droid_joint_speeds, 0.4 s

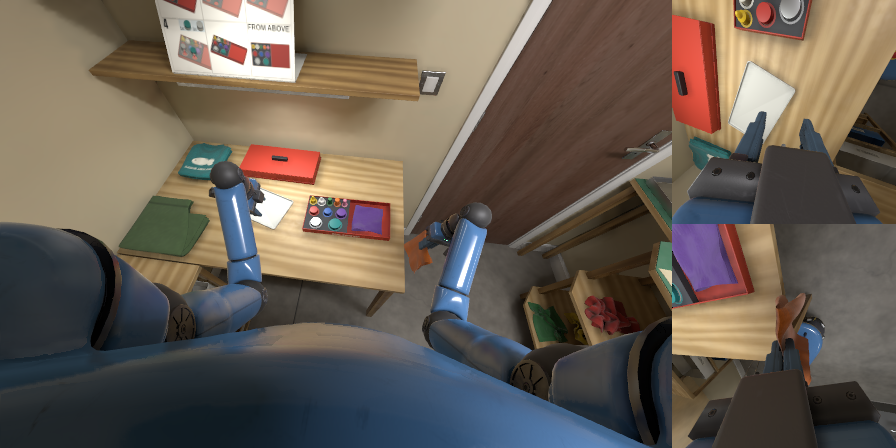R joints 16 10 99 19 -114 -9, 477 -257 131, -1 31 -95, 0 -95 -31, 6. L joints 19 12 114 5 -112 -106, 510 342 216, 26 0 -97, -97 0 -26, 49. Torso joints 757. Base. Camera 97 9 866, 50 7 -86, 14 -99 0

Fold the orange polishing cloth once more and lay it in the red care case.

[-0.06, 0.36, -0.48, -0.01, 0.13, 0.01, 1.00, 0.07, 0.20, -0.13, 0.02, -0.07, -0.05, 0.47, 0.000, 0.000, 0.000, 0.000]
